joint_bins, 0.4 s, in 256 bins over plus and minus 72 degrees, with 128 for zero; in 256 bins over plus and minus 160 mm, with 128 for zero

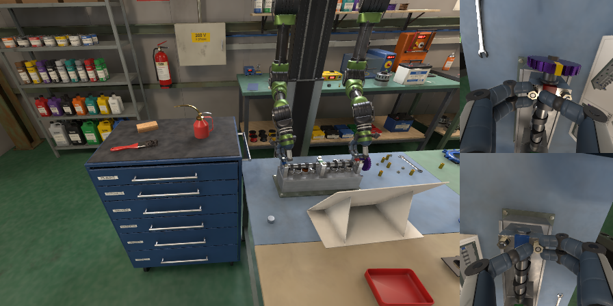R joints 10 -5 90 18 -50 152, 486 -267 156, -2 0 -100, -98 -20 2, 8, tips 0 -13 130, 12 12 130, -12 12 131. L joints -19 -2 88 -18 -50 -151, 490 105 157, -1 0 -100, 100 5 -1, 8, tips 0 12 130, 12 -14 132, -12 -12 131. Torso joints 841. Base. Camera 1364 -581 802, -83 4 -56, 6 100 -2

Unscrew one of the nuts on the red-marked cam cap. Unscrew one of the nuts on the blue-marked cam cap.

129 129 127 136 125 114 11 128 129 128 128 124 128 128 130 128 126 129 127 118 125 144 0 128 126 127 128 130 127 128 128 127 128 128 128 128
